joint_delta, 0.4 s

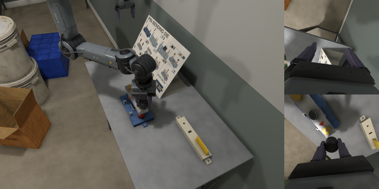R joints -5 -1 29 107 8 -102 54, 344 -442 169, 0 -1 -100, 100 -3 0, 39. L joints -37 -2 -2 138 -11 -101 -46, 220 220 213, 0 0 -100, 84 54 0, 94. Torso joints 669. Base. Camera 349 -947 818, -2 65 -76, 100 2 -1

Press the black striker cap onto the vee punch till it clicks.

R386482377590568524700491 L500500499500500500501500 B500500500
